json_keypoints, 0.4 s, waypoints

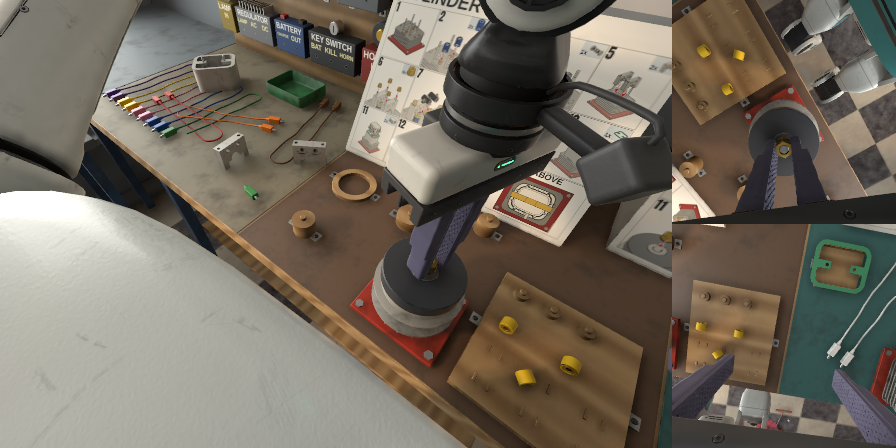R 362 -202 992, 0 0 -100, 0 -100 0, 128. L 338 79 968, 0 0 -100, -91 41 0, 18. Base. Camera 130 47 1252, 50 39 -77, 61 -79 0
{"right": {"points": [362.0, -202.5, 1112.2, 362.0, -128.4, 992.3, 361.9, -276.4, 992.2]}, "left": {"points": [337.6, 78.6, 1088.0, 320.3, 86.5, 968.0, 355.0, 70.9, 968.0]}, "base": [0.0, 0.0, 0.000]}

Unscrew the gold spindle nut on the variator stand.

{"right": {"points": [362.2, -202.3, 1112.2, 362.1, -128.3, 992.2, 362.1, -276.3, 992.2]}, "left": {"points": [337.2, 79.3, 1088.1, 324.7, 72.0, 968.1, 349.7, 86.8, 968.1]}, "base": [0.0, 0.1, 0.000]}
